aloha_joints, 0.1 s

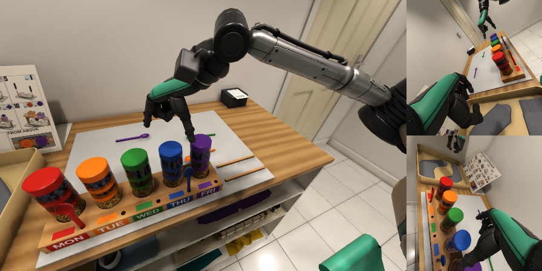R joints 104 58 -75 123 91 -69 23, 435 -84 222, 0 4 -100, 71 71 2, 71, tips 15 -11 123, 16 106 124, 6 43 78, -10 40 66, -22 39 60. L joints 66 72 -34 78 122 -90 -60, 496 389 211, 8 -23 -97, -36 90 -24, 16, tips 17 -25 106, 17 -68 108, 6 -43 74, -10 -40 66, -22 -39 59. Torso joints 236. Base. Head -23 31. Camera 142 -35 440, 71 -33 -62, -38 -92 5
[1.149, 1.255, -0.594, 1.353, 2.125, -1.576, -1.055, 0.16, 0.017, -0.025, 0.106, 0.017, -0.068, 0.108, 0.006, -0.043, 0.074, -0.010, -0.040, 0.066, -0.022, -0.039, 0.059, 1.821, 1.020, -1.314, 2.151, 1.592, -1.200, 0.409, 0.74, 0.015, -0.011, 0.123, 0.016, 0.106, 0.124, 0.006, 0.043, 0.078, -0.010, 0.040, 0.066, -0.022, 0.039, 0.060, 0.236, 0.000, 0.000, 0.000, -0.399, 0.547]

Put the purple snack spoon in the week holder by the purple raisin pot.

[1.149, 1.255, -0.594, 1.353, 2.125, -1.576, -1.055, 0.16, 0.017, -0.025, 0.106, 0.017, -0.068, 0.108, 0.006, -0.043, 0.074, -0.010, -0.040, 0.066, -0.021, -0.039, 0.059, 1.820, 1.017, -1.314, 2.148, 1.591, -1.200, 0.408, 0.73, 0.015, -0.008, 0.123, 0.015, 0.104, 0.124, 0.006, 0.044, 0.074, -0.010, 0.040, 0.066, -0.022, 0.039, 0.060, 0.236, 0.000, 0.000, 0.000, -0.399, 0.547]
